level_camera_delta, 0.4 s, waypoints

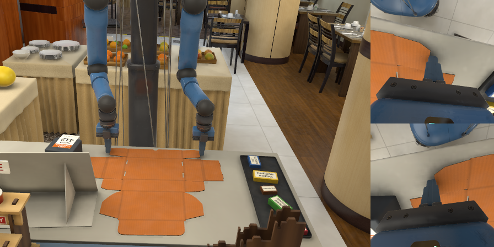R -296 842 1418, -1 100 0, 100 1 4, 0. L 129 842 1437, 1 100 0, 100 -1 5, 0. Base. Camera 1643, 3 44 90, 100 -6 0

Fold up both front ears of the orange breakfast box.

R521461502500500499501 L478461500500500501501 B500500500
